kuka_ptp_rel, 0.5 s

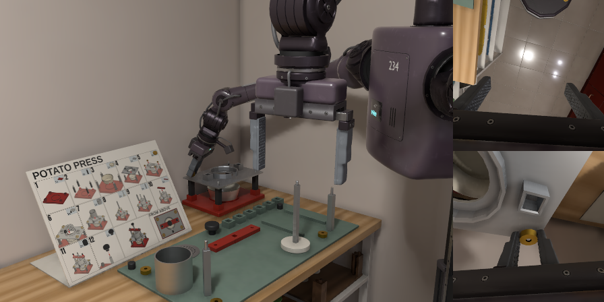R joints 46 76 -61 59 -48 -4 95, 503 -677 123, 38 -20 -90, 45 89 -1, 25. L joints 167 51 -143 123 -82 42 -165, 376 277 423, 0 0 -100, -78 62 0, 110. Torso joints 864. Base. Camera 531 887 615, -9 -96 -26, -100 10 -1

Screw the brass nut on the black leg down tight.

R: PTP_REL {A1 5.52, A2 -11.06, A3 4.81, A4 -7.90, A5 -13.16, A6 -25.13, A7 38.63}
R: GRIP(19.3)
L: PTP_REL {A1 0.08, A2 0.06, A3 0.06, A4 0.19, A5 0.00, A6 -0.01, A7 0.16}
